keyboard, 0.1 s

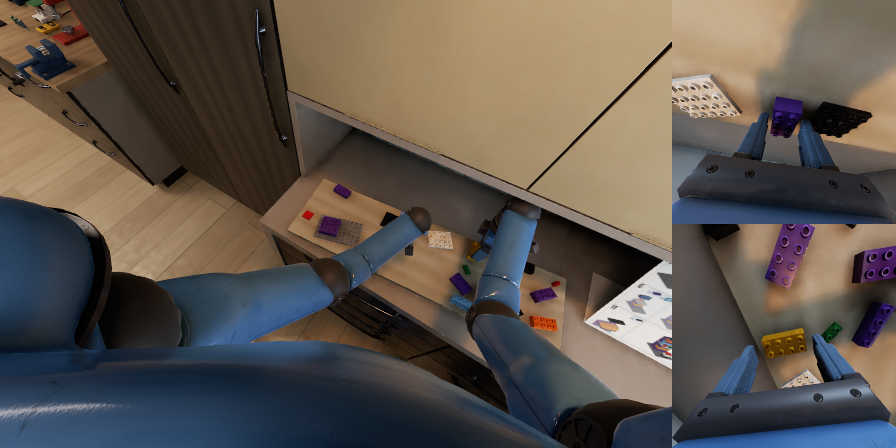R 473 781 376, 1 100 1, -58 1 -82, 77. L 264 803 474, 20 87 46, -91 0 41, 43. Base. Camera 1596, 0 86 51, 100 0 0

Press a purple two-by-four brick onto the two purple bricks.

-
